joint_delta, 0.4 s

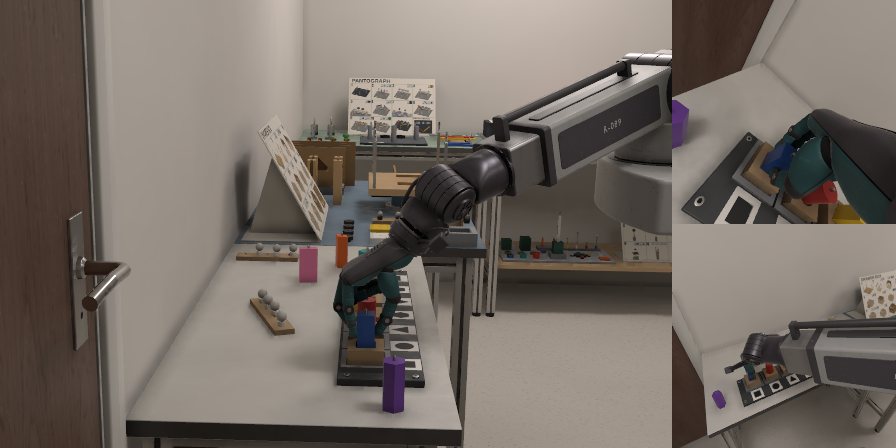R joints -38 74 49 -29 -47 51, 562 334 70, 0 0 -100, 100 3 0, 21, tips 15 29 122, 24 65 123, 6 64 123, -8 29 64, -17 31 57. Torso joints 693. Base. Camera 569 1588 504, 3 -98 -22, -100 -3 2

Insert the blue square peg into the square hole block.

R500494502497505504485t500509498i499496499m500494498r500500499l501500502
